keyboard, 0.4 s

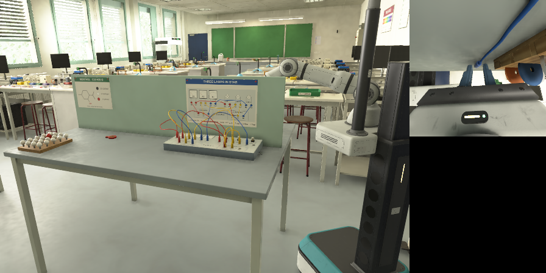R 398 504 1755, 77 64 0, 0 1 100, 24. Base. Camera 525, -1 29 96, 100 3 0

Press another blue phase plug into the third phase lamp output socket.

> f4 x24
